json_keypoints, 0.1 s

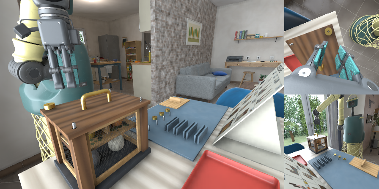R 596 -327 262, 0 1 -100, -69 73 0, 36. Base. Camera 970 -546 328, -49 82 -29, 86 50 -3
{"arm": {"points": [596.0, -328.0, 381.6, 615.6, -347.5, 261.6, 577.1, -306.9, 261.7]}, "base": [0.0, 0.0, 0.000]}

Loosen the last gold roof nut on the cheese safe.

{"arm": {"points": [583.0, -368.2, 377.4, 593.8, -394.1, 257.4, 571.0, -342.9, 257.4]}, "base": [0.0, 0.1, 0.000]}
